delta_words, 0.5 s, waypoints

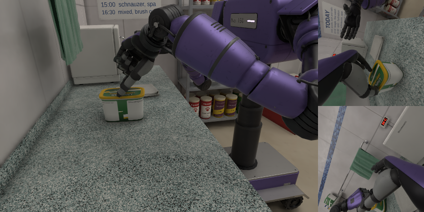R -18 107 1141, -13 -16 -98, -99 -5 14, 168, tips 26 -18 216, 37 182 218, 7 183 219, -22 184 213, -49 181 180. L -150 271 804, -61 79 -4, 8 1 -100, 51, tips 23 -29 217, 25 -133 219, 11 -79 110, -18 -76 98, -39 -74 89. Camera 408, -1 41 91, 100 2 0

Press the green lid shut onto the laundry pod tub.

R right 0 tipaway 0 L right 2 up 4 away 1 tipright 1 close 15t504491499i502508500m500500500r500499500l501501500
